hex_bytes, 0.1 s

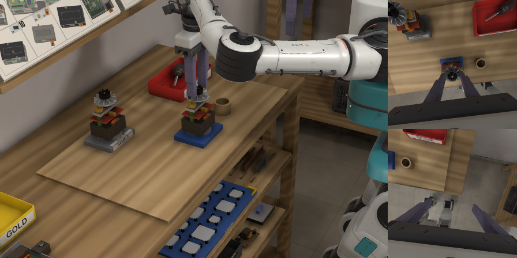R 283 750 1736, 0 100 0, 46 0 89, 128. L -12 801 1455, 0 100 0, 50 0 87, 46. Base. Camera 955, -1 54 84, 100 3 0

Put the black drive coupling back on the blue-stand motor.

8008008008008008000007FF7FF7BF800800800A46800800800
